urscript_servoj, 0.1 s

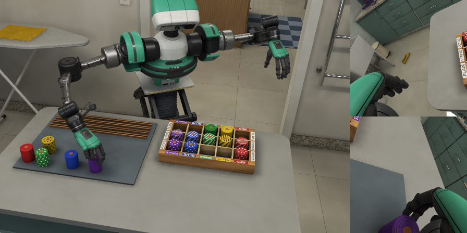R joints 60 83 -50 82 109 -59 -41, 527 -490 73, 0 0 -100, 86 51 0, 48, tips 15 14 125, 24 77 126, 6 77 126, -10 40 66, -22 39 59. L joints 110 90 -64 119 89 -88 29, 443 363 293, 0 0 -100, -100 0 0, 96, tips 15 12 123, 21 -106 124, 4 -106 125, -13 -107 122, -28 -104 102. Torso joints 190. Base. Camera 1731 -615 1057, -78 30 -55, 35 94 2
servoj([1.0439, 1.4541, -0.8708, 1.4240, 1.9046, -1.0250, -0.7089]) # right
rq_move(127) # right
set_thumb([0.015, 0.014, 0.125]) # right
set_index([0.024, 0.077, 0.126]) # right
set_middle([0.006, 0.077, 0.126]) # right
set_ring([-0.010, 0.040, 0.066]) # right
set_little([-0.022, 0.039, 0.059]) # right
servoj([1.9128, 1.5697, -1.1232, 2.0834, 1.5465, -1.5287, 0.5143]) # left
rq_move(0) # left
set_thumb([0.015, 0.012, 0.123]) # left
set_index([0.021, -0.106, 0.124]) # left
set_middle([0.004, -0.106, 0.125]) # left
set_ring([-0.013, -0.107, 0.122]) # left
set_little([-0.028, -0.104, 0.102]) # left
set_torso([0.190])
set_base([0.000, 0.000, 0.0000])

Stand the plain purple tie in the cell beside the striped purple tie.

rq_move(130) # right
set_thumb([0.015, 0.014, 0.124]) # right
set_index([0.024, 0.073, 0.126]) # right
set_middle([0.006, 0.076, 0.126]) # right
set_little([-0.021, 0.039, 0.059]) # right
set_base([0.000, 0.000, -0.0002])
